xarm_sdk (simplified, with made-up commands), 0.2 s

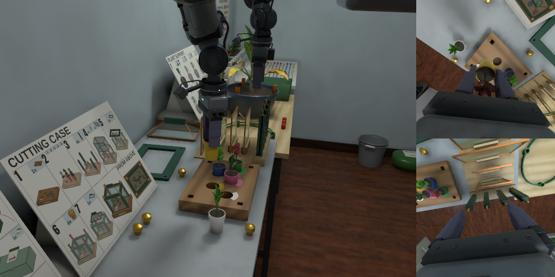R 289 -304 276, 0 0 -100, 0 -100 0, 94. L 366 93 208, 0 0 -100, 49 -87 0, 42. Base. Camera 182 961 571, 20 -90 -38, -97 -23 3
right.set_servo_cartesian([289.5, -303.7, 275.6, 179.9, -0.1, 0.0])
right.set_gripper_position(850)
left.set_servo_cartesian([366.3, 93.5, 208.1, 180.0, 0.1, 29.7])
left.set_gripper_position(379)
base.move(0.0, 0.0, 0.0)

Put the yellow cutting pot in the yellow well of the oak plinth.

right.set_servo_cartesian([289.7, -303.6, 275.4, 179.9, -0.1, 0.0])
left.set_servo_cartesian([370.5, 46.9, 201.0, 179.9, 0.1, 29.6])
left.set_gripper_position(326)
base.move(-0.2, -0.1, 0.0)
